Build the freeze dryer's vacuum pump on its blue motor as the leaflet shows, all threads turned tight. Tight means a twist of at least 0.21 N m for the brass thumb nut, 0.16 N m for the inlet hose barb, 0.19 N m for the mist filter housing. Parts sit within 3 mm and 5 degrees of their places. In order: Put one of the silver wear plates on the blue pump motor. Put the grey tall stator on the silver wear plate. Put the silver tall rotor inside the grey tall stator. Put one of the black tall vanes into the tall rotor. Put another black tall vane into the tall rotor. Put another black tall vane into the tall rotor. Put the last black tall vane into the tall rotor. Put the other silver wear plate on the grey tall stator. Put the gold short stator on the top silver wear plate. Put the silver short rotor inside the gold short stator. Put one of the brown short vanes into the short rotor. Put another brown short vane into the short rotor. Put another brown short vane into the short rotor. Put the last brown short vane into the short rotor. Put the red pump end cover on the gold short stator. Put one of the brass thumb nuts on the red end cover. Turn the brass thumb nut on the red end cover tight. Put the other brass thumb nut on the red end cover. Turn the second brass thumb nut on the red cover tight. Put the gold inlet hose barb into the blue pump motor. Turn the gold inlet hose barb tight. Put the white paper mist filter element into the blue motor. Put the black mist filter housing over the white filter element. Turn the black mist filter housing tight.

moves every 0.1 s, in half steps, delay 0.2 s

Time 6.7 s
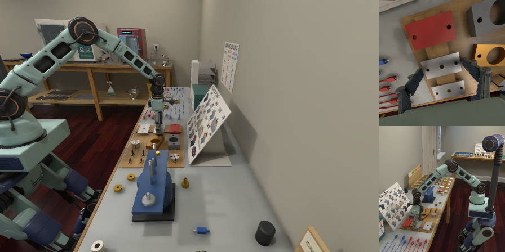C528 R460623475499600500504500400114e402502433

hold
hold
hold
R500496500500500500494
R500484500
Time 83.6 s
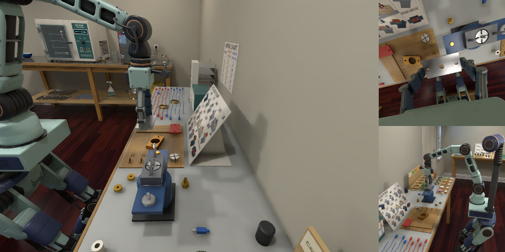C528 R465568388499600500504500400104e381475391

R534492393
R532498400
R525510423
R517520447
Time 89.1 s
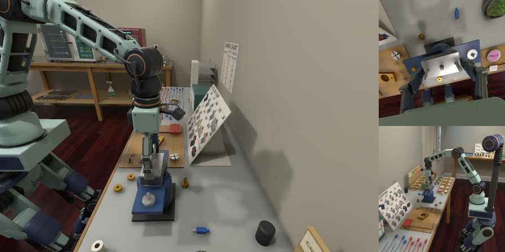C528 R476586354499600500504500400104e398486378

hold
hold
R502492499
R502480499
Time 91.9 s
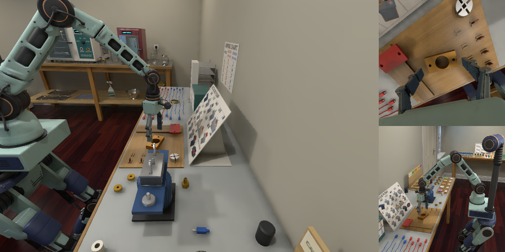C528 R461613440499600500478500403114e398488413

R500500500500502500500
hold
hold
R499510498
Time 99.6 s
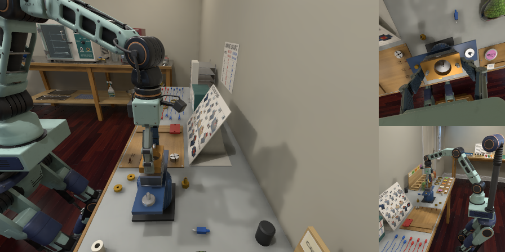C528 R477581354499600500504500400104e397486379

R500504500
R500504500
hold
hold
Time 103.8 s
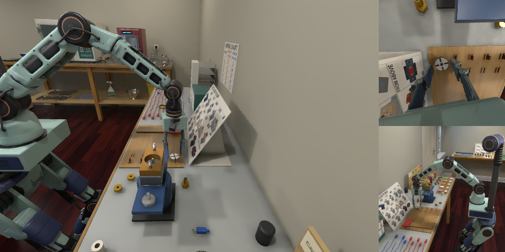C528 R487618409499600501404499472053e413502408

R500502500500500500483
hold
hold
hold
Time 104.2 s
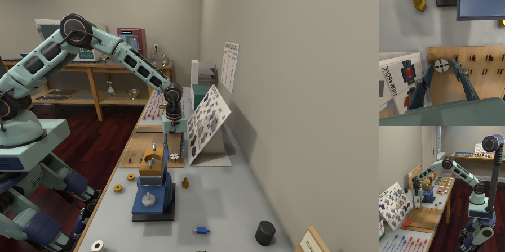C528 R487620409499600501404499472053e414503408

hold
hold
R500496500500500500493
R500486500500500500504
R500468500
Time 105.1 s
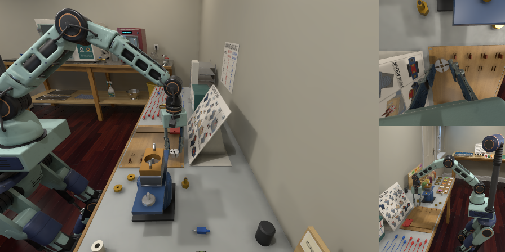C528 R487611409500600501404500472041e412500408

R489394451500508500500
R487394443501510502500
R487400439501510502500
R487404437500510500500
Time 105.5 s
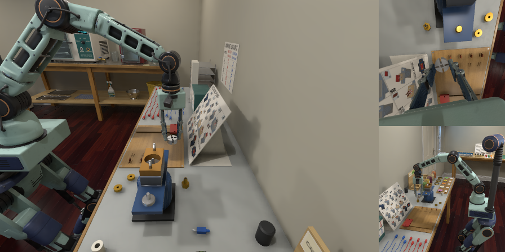C528 R486588401500600501403500477041e404491404

R486410427500510500500
R482424414501512502500
R480444400499512502500
R480460393498510501500
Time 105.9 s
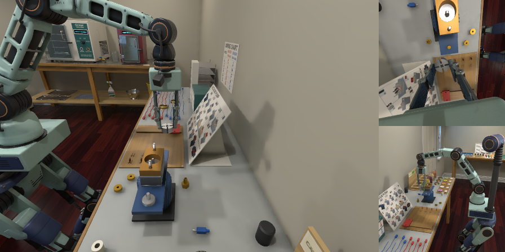C528 R483568386500600501401500485041e397485398

R479480398500510500500
R481496405500510500500
R486512427498506501500
R490526449498504501500
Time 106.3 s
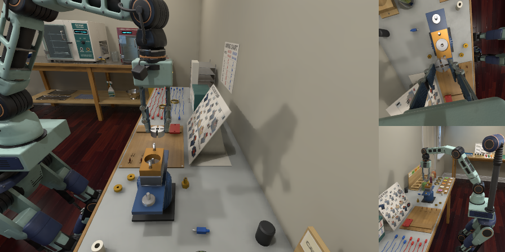C528 R478561363500600501400500493041e396483390

R494542473
R496546489
R499536498
R501522502
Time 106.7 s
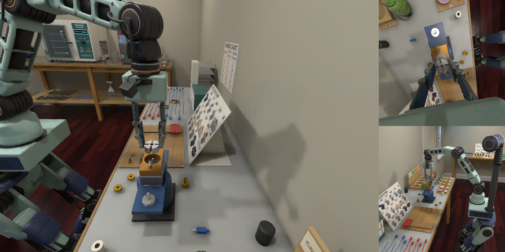C528 R477568353499600501400499496041e397485386

R501510502
hold
hold
hold
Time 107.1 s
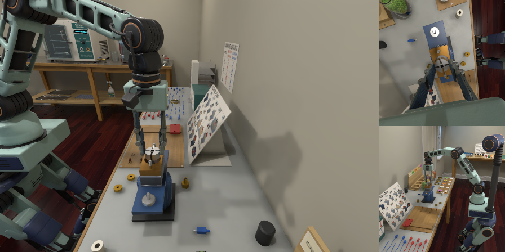C528 R477572353499600501400499495041e398485386

R498502501
R498506501
R500510500
R500510500
R500510500
R500508500
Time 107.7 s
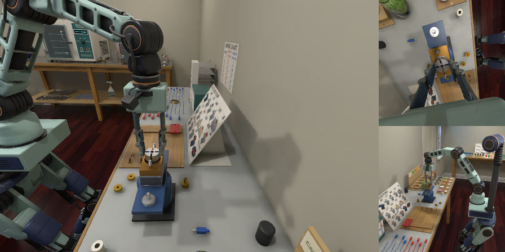C528 R477574354499600501400499495041e398485386

R500508500
R500508500
R500508500
R500506500
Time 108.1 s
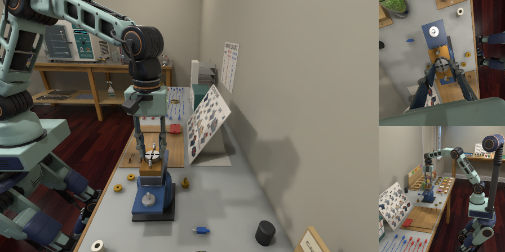C528 R477576354499600501400499495041e399486386

hold
hold
R500500500500500500510
hold
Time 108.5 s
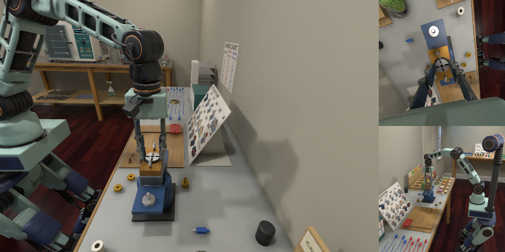C528 R477577354499600501400499495041e399486386

hold
hold
hold
R500492500
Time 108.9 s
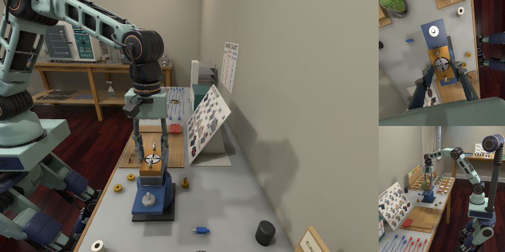C528 R477577354499600501400499495051e399486386

R500480500
R499460502
R500444506
R499448525
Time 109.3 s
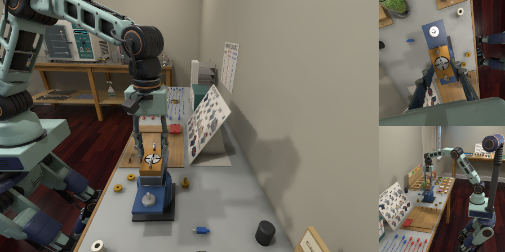C528 R477574354499600501400499496051e399486386

R500464548
R500488575
R501508598
R501528606
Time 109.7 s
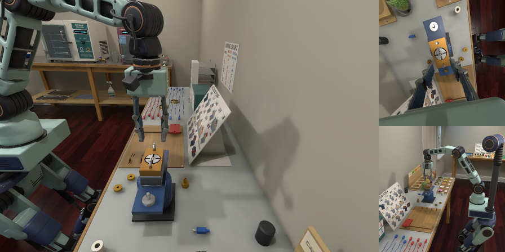C528 R477565361500600501400500496051e395483389

R501544606500500500468
R500564596
R501578584
R500590569
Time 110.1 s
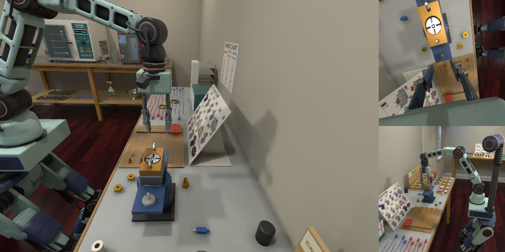C528 R476572384500600500400500496049e393481397

R502600560
R501600550
R501596544
R499584532
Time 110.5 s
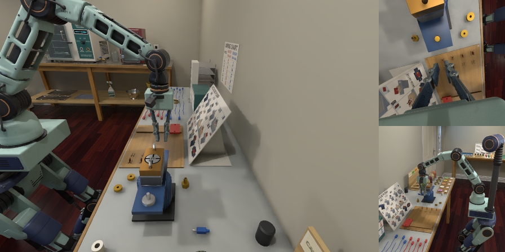C528 R476593399499600500400499496019e397485403

R500570519
R500548508
R501532502
R500516500
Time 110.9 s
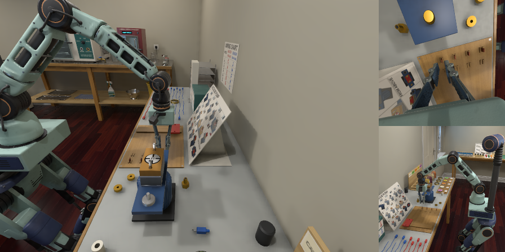C528 R476610405499600500400499496019e403491407

hold
hold
hold
R500508500
R500518500
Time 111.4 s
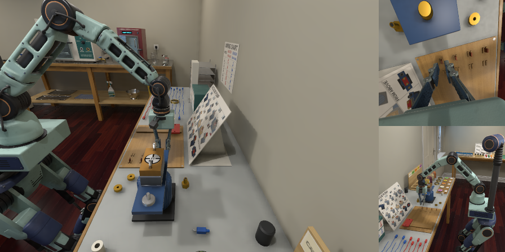C528 R476613405499600501400499495019e405493407

R502528499
R502530499
R500526500
R498518501
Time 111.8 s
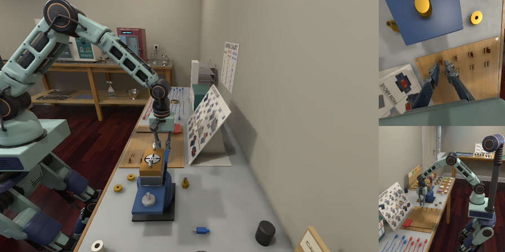C528 R476617405499600501400499495019e407494408

R500508500
R500502500499500498481
hold
hold
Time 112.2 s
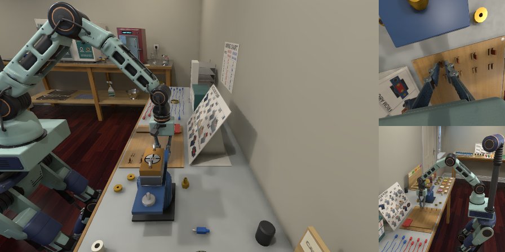C528 R476621405499600501400499496019e408496408

hold
hold
hold
R500498500
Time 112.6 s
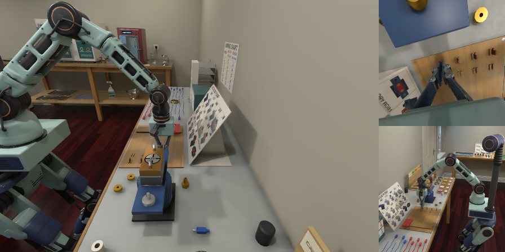C528 R476621405500600500400500496003e408496408

R500490500
R500478500
R500456500
R501434498
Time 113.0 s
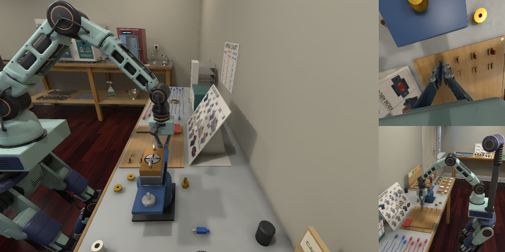C528 R476619405500600500400500495003e408495408

R500410485501500502500
R498394473
R498386461
R499388450
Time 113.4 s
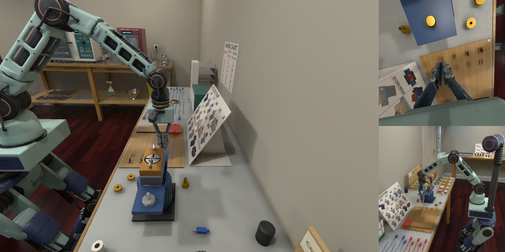C528 R476603403500600500400500495003e402490407

R500388439
R498396434
R498408419
R500422404
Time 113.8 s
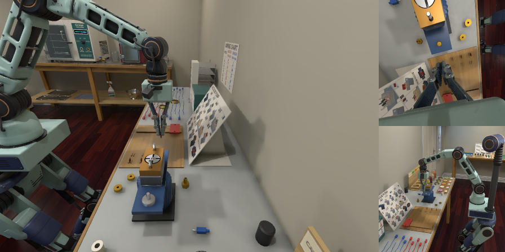C528 R476578391500600501400500495003e394483401

R501446393
R499470396
R501494408
R502514430
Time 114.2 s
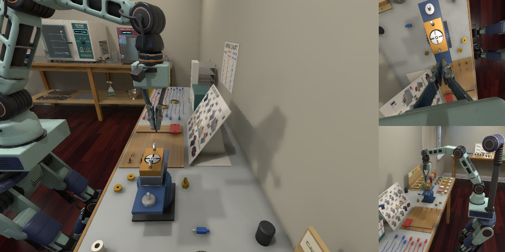C528 R476563370500600501400500495003e392481394

R502538458
R500550481
R499544496
R500528500
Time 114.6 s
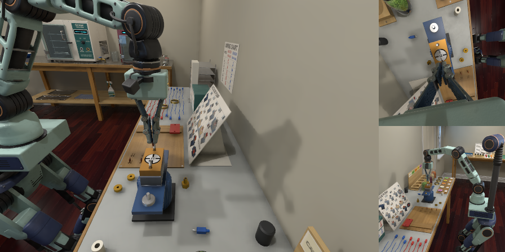C528 R477568357499600501400499495003e396484388

R498514501
hold
hold
hold
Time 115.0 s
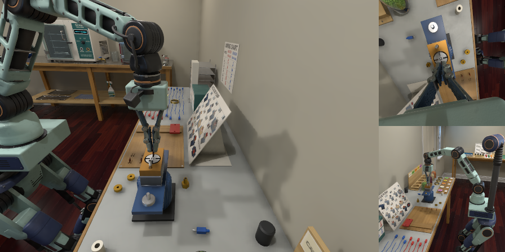C528 R476573357500600501400500495003e397484388

hold
R500504500
R502508499
R502512499
R500512500
R498512501
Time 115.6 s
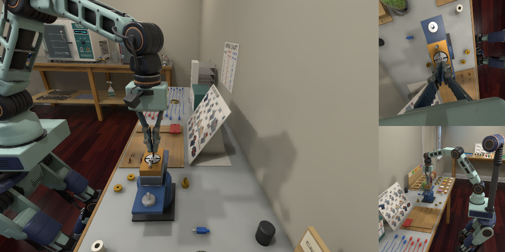C528 R477574357500600501400500495003e397485388

R500514500
R500518500
R500500500
hold
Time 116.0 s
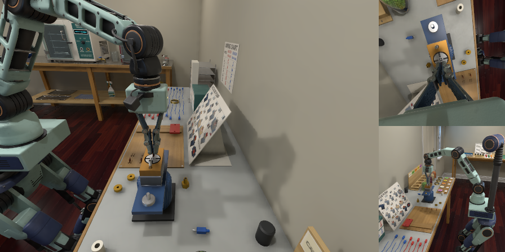C528 R477575357500600501400500495003e397485388

hold
hold
hold
hold
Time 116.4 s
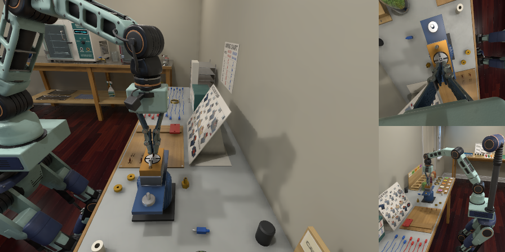C528 R477575357500600501400500495003e398485388

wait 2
R498498501
hold
R500502500
R500508500
R500512500
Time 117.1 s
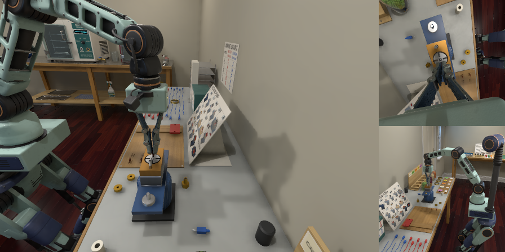C528 R476575357500600501400500495003e397485388

R500510500
R500508500
R500508500
hold
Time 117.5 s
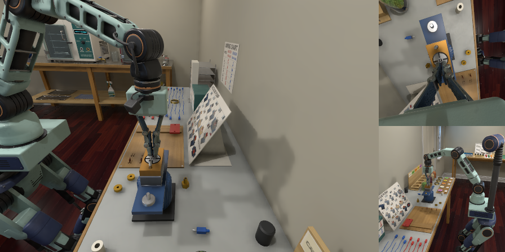C528 R476577357500600501400500495003e398485388

hold
hold
R500500500500500500510
R500500500500500500507
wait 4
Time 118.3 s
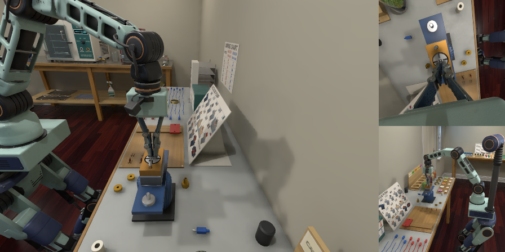C528 R476578357500600501400500495003e398485388

hold
hold
R500496500
R500484500
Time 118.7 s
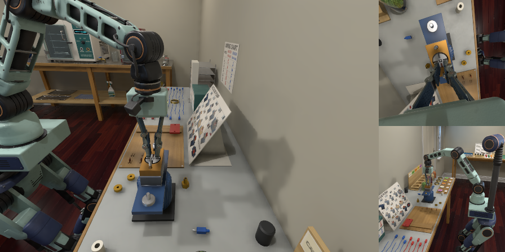C528 R476578357500600501400500495013e398485388

R500466500
R499448504
R496444516
R493456538
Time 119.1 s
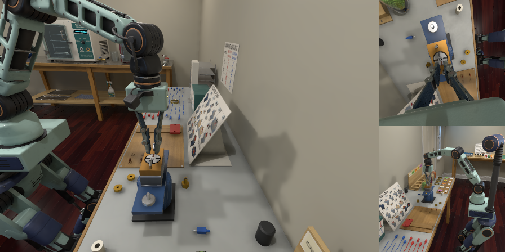C528 R476573357500600501400500495013e397484388

R488478562
R483500587
R478518599
R477536601
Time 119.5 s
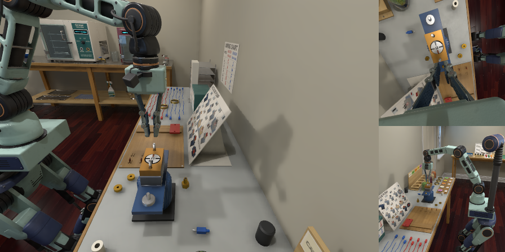C528 R474565368500600501400500496013e392481391

R477556595500500500506
R480574584
R482588570
R484598555
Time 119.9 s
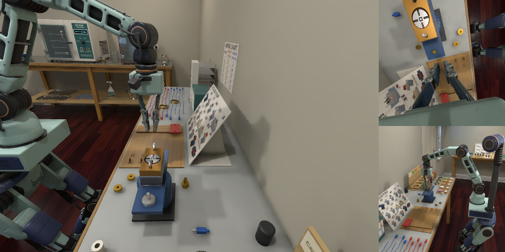C528 R469575389500600500400500495018e386478398

R485602546
R486600538
R490588528
R493574517
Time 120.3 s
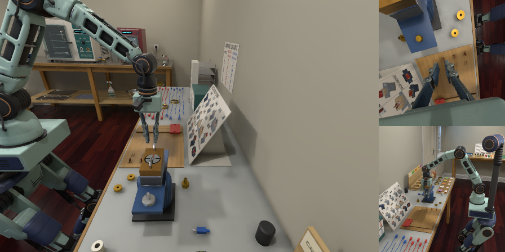C528 R465596401499600500400499495019e390480403

R497556509
R499536502
R498520501
hold
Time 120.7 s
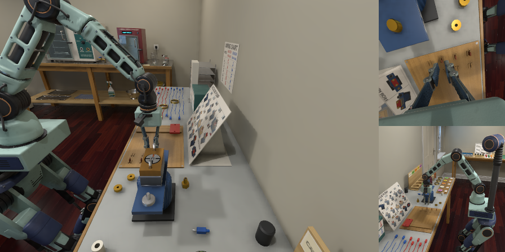C528 R464611404499600500400499495019e396485406

hold
hold
R502508499
R502518499
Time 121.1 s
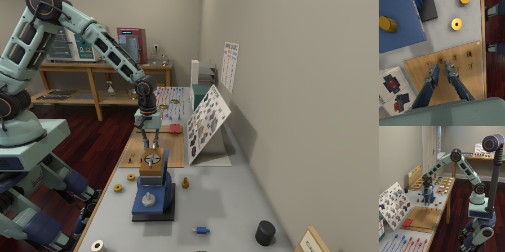C528 R463613404500600500400500495019e397486406

R502526499
R500530500
R500526500
R500518500
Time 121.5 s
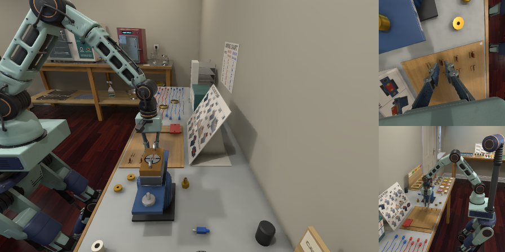C528 R464617404499600500400500495019e399487407

R500508500
R500502500500500500481
hold
hold
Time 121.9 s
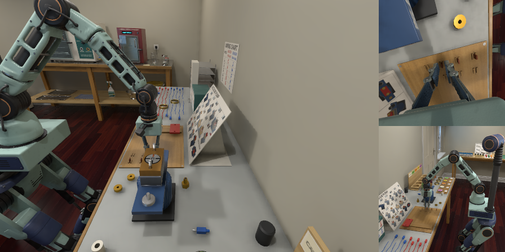C528 R464621404500600500400500496018e401489407

hold
hold
hold
hold
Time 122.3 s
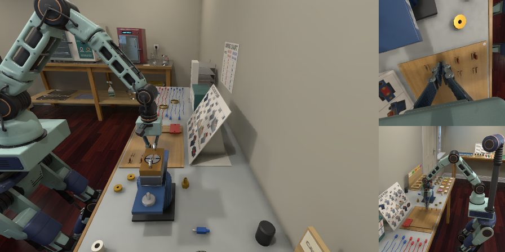C528 R464621404499600500400500496003e401489407

R500492500
R500480500
R500462500
R501444498500496500500
R503422489500486500500
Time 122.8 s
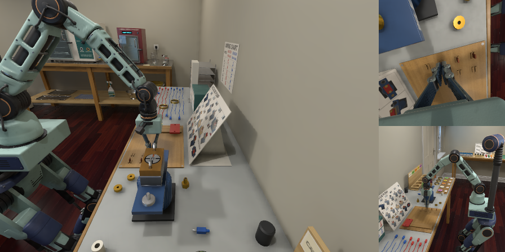C528 R464617404500600500400500495003e400488407

R506404477500474500500
R510398464501458502500
R516396451501440502500
R518398442501432502500
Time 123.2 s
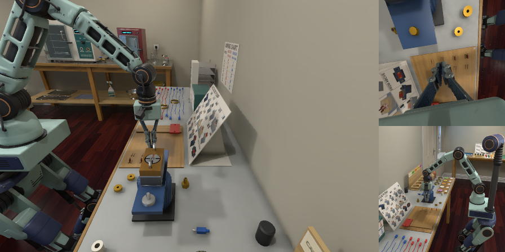C528 R465599401501600501402501481003e392482404

R517402440498432501500
R519408433498428501500
R523418424499424502500
R527436412501424502500
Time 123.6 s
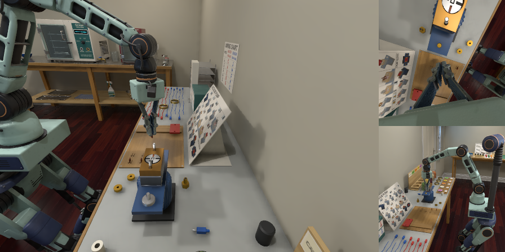C528 R469577388500600500424500435003e387478396

R533452402500424500500
R533470402500430500500
R531486409498438501500
R524508428498454501500
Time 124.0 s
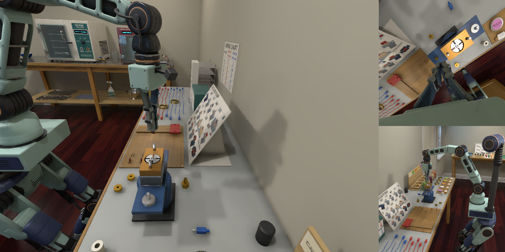C528 R475563369500600501471500404003e390480387

R517524447499466498500
R510540470499480498500
R504548486
R501540498498498501500
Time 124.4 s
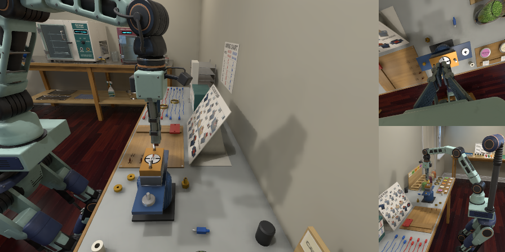C528 R480565354499600501503501400003e397485379

R500526500
R500512500
hold
hold
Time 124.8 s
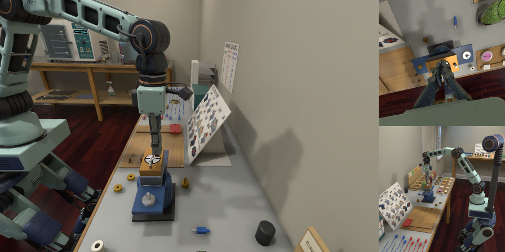C528 R480573354499600500505500400003e398487378

hold
R500502500
R501504502
R501508502
R499510502
R498510501
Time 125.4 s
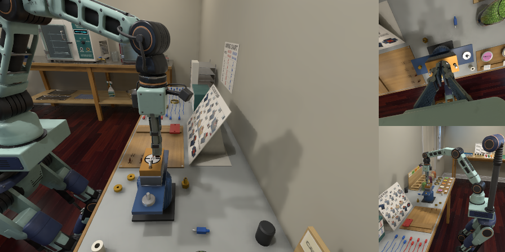C528 R480574354499600500505500400003e399487378

R500508500
R500508500
R500510500
R499508498
